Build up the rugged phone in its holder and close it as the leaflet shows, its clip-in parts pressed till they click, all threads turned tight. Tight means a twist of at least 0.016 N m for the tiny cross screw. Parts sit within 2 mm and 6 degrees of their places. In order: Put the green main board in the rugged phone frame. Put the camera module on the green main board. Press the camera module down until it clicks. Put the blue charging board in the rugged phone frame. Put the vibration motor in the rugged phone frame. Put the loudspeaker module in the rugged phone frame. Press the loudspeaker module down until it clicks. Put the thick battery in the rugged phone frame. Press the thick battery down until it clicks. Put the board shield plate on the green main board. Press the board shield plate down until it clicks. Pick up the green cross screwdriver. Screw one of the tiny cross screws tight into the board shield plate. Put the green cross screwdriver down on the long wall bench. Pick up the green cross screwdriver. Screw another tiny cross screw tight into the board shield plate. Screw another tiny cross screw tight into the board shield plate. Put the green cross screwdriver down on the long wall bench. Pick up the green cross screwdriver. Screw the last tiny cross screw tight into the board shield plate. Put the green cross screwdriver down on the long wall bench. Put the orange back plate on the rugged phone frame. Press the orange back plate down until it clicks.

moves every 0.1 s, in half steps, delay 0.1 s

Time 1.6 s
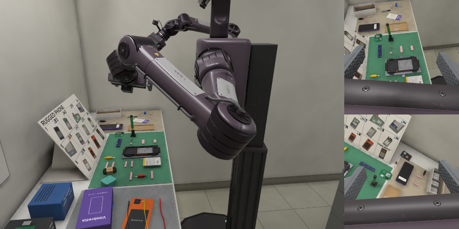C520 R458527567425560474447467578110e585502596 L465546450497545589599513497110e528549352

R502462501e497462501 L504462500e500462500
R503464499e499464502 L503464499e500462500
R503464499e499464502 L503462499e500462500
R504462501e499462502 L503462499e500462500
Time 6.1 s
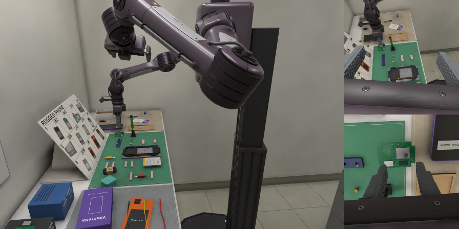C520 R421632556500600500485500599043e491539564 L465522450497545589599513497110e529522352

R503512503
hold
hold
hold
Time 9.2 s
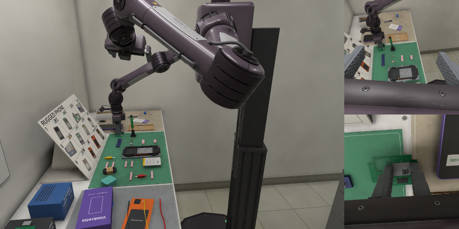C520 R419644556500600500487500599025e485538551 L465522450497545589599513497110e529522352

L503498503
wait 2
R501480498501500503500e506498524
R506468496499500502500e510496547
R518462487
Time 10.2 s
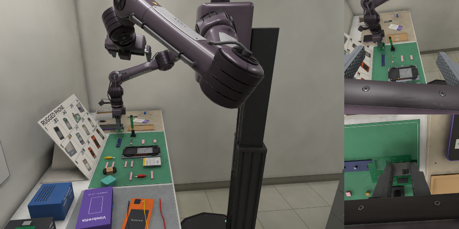C520 R423629545498600500488500599025e491538567 L465522450497545589599513497110e529522352

R538470410499502502500
R544482410
R546490411e496510482
R548498411e488496481
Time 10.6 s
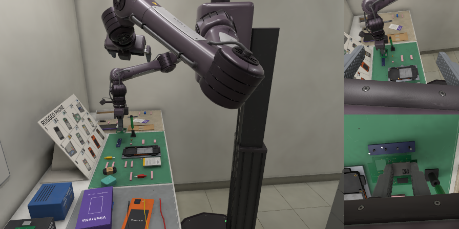C520 R432625524497600500489500599025e493541566 L465522450497545589599513497110e529522352

R552504413e481486478
R553512415498502499500e476484472
R548520422e479494464
R543526435501500498500
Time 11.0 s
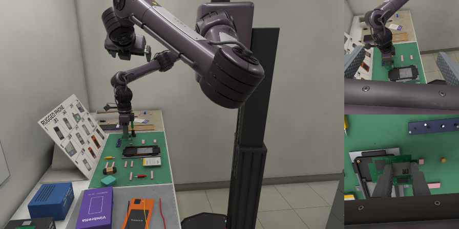C520 R442627507498600500490500599025e490538563 L465522450497545589599513497110e529522352

R530532460
R515532484
R505520498
hold
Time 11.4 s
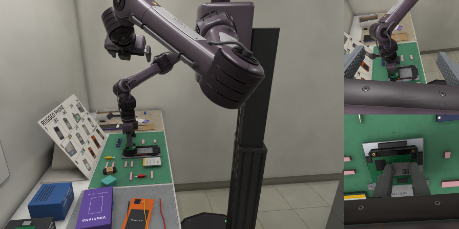C520 R447634499499600501490499599025e489541556 L465522450497545589599513497110e528522352

R502498501
hold
hold
R502506501
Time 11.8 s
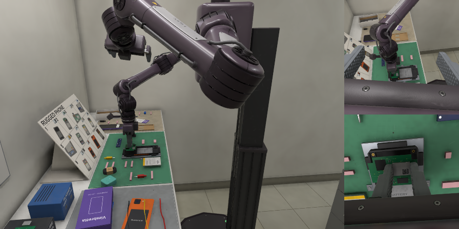C520 R447634499498600500490499599025e489541556 L465522450497545589599513497110e529522352

R501516503497500501500
R501518503
R501518503497500501500
R502516501
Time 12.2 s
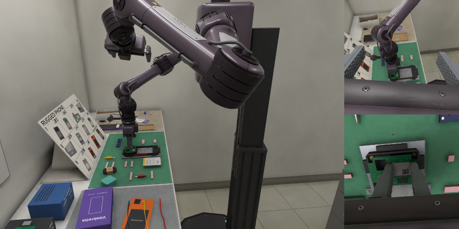C520 R447638499498600499490501599025e490542556 L465522450497545589599513497110e528522352

R504514501
R504508500
hold
hold
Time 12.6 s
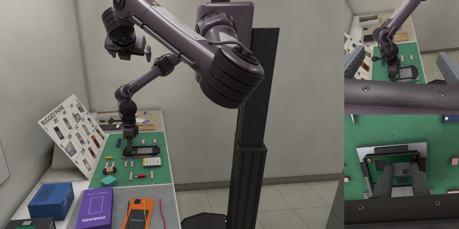C520 R447641499498600499490501599025e490544556 L465522450497545589599513497110e528522352

R502496501
R502492501
R502490501501500498500
R502492501501500496500
hold
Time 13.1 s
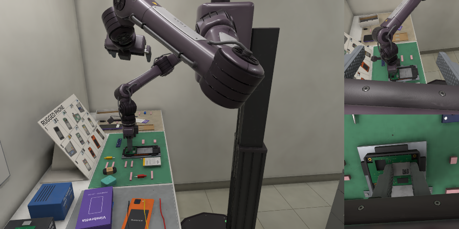C520 R447639499499600500489500599025e490543555 L465522450497545589599513497110e529522352

R500500500
R502504501500500500500
R502504501
R502504501
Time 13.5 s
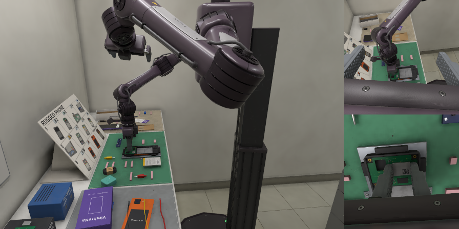C520 R447640499500600500489500599025e490543554 L465522450497545589599513497110e529522352

R502504501
hold
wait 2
R502496501
R502492501
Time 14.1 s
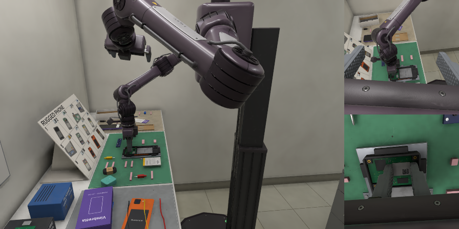C520 R447641499500600500489500599025e490543554 L465522450497545589599513497110e529522352

R502490501
R502492501
hold
hold
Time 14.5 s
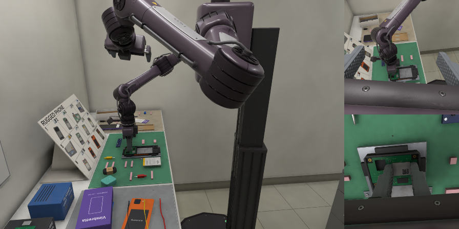C520 R447639499500600500489500599025e489543554 L465522450497545589599513497110e529522352

R502502501
R502504501499500502500
R502504501
R502504501
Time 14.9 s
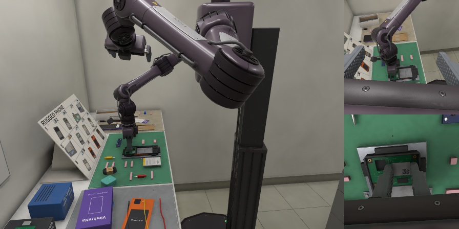C520 R447640499499600500489500599025e490543554 L465522450497545589599513497110e529522352

hold
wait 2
R502496501
R502492501
R502492501500500500500
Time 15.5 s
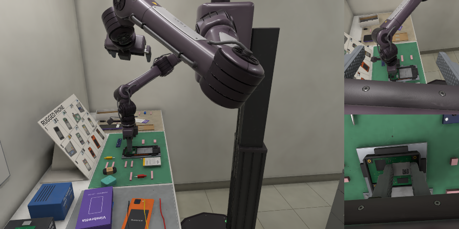C520 R447640499499600500489500599025e490543554 L465522450497545589599513497110e529522352

R502492501
hold
R502498501
R504502501
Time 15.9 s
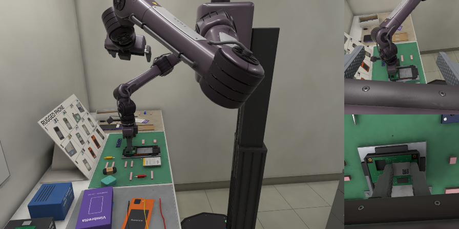C520 R447639499499600500489500599025e489543554 L465522450497545589599513497110e529522352

R504506501500500500500
R504508501
R502504501
hold
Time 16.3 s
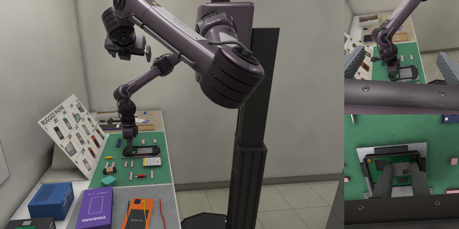C520 R447640499499600500489500599025e490543554 L465522450497545589599513497110e529522352

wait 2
R502500501500500500503
hold
R502496501
R502494501
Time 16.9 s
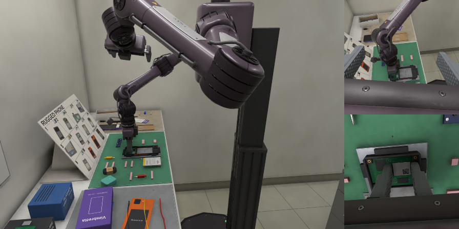C520 R447640499499600500489499599028e489543553 L465522450497545589599513497110e529522352

R502492501
R503490499
R503486499
R504484501
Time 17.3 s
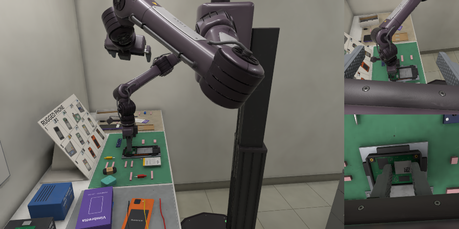C520 R447638499499600500489499599028e489543554 L465522450497545589599513497110e529522352

R503486503
R501486503
R501486503
R502488501
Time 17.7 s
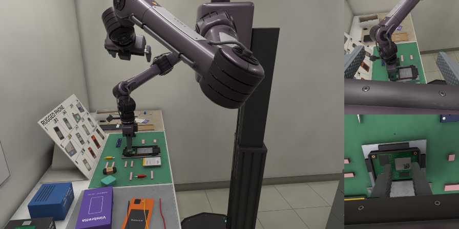C520 R447636499499600500489499599028e489542555 L465522450497545589599513497110e528522352

R502494501500500500514
hold
hold
hold
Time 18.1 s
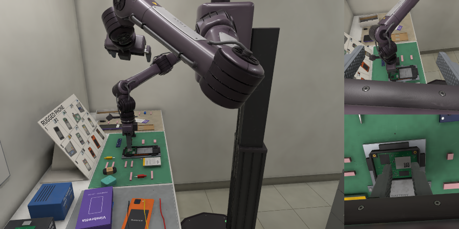C520 R447635499499600501489499599034e489542555 L465522450497545589599513497110e528522352

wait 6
R501498503
hold
hold
hold
R503482503
R503466503
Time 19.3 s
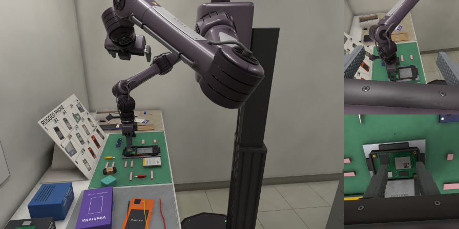C520 R447635499499600501489499599042e489541555 L465522450497545589599513497110e528522352

R504464501
R503470499e490482503
R502482501e491484501
hold
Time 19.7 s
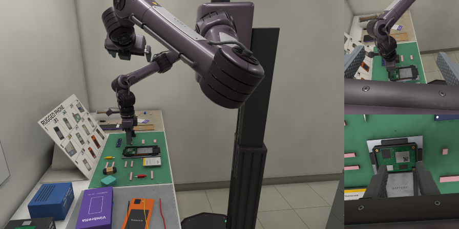C520 R446627499499600500489500599042e487538557 L465522450497545589599513497110e529522352

hold
hold
B501499505
B504498519
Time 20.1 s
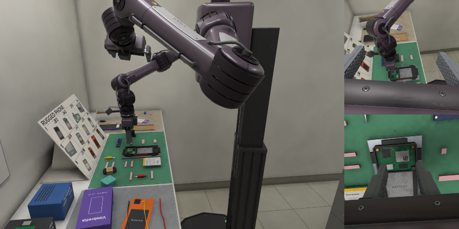C520 R446627498499600500489499599042e487538557 L465522449497545589599513497110e529522352

B508496536
B512494550
B513493555
B512494551
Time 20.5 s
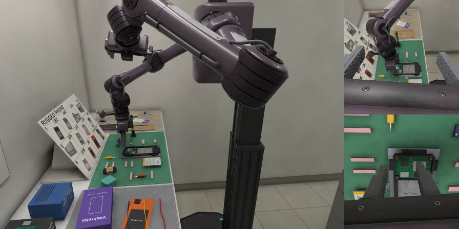C520 R440628485499600500475500597042e472538549 L466522439484545588599513511110e542522352

B509496539
B504498521
hold
hold
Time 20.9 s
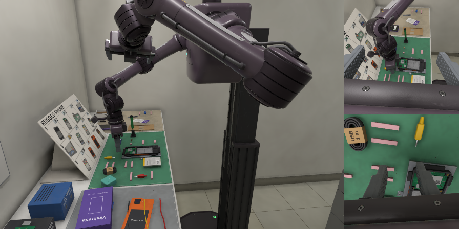C520 R438627478499600500468499595042e465538544 L467522434478545587597513518110e550522353

hold
hold
hold
hold
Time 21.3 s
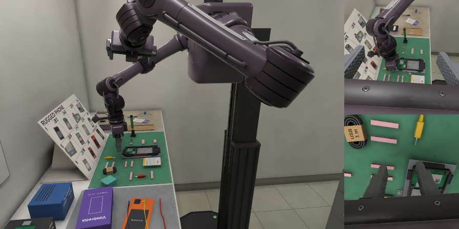C520 R438628478499600500468499595042e465538544 L467522434478545587597513518110e550522353

hold
hold
hold
R500498506
